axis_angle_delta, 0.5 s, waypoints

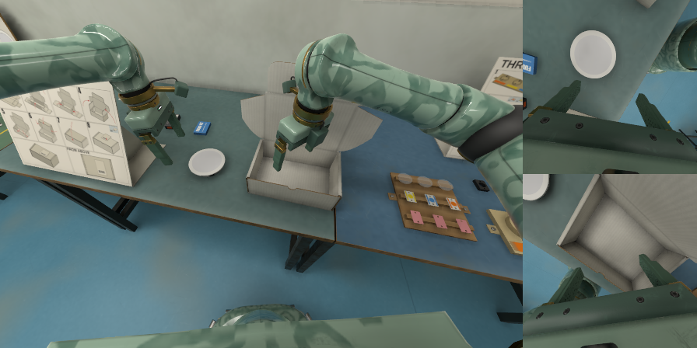R 482 -105 142, 7 7 -99, 56 -83 -2, 100. L 542 207 137, -4 -12 -99, -100 7 3, 100. Base. Camera 181 -4 470, 60 -4 -80, -6 -100 0

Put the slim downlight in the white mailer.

right position: 7.2 18.8 -4.4; rotation: 0.06 -0.14 0.99 22.6
left position: 7.7 -0.9 -3.1; rotation: -0.12 -0.05 -0.99 24.9
base: 0.0 0.0 0.0
